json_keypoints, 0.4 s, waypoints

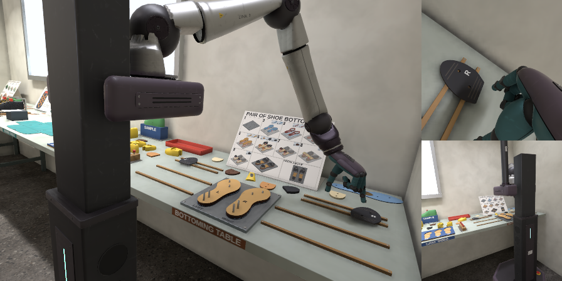R 494 -402 81, 1 0 -100, 2 -100 0, 59, tips 15 -5 124, 15 95 127, 6 44 74, -10 40 66, -21 39 59. Base. Camera -315 -473 378, 77 59 -23, 62 -78 7
{"arm": {"points": [492.5, -401.9, 201.5, 493.0, -362.2, 81.5, 494.5, -441.5, 81.5], "thumb": [14.8, -5.1, 124.0], "index": [15.3, 94.9, 126.8], "middle": [6.1, 43.7, 74.3], "ring": [-9.7, 39.8, 66.2], "little": [-21.4, 39.1, 59.4]}, "base": [0.0, 0.0, 0.000]}

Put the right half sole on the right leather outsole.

{"arm": {"points": [531.4, -465.2, 174.0, 531.2, -424.3, 54.3, 531.8, -504.4, 53.7], "thumb": [14.8, -5.4, 123.9], "index": [15.2, 99.4, 125.0], "middle": [6.1, 43.7, 74.6], "ring": [-9.8, 39.8, 66.4], "little": [-21.0, 39.2, 59.1]}}
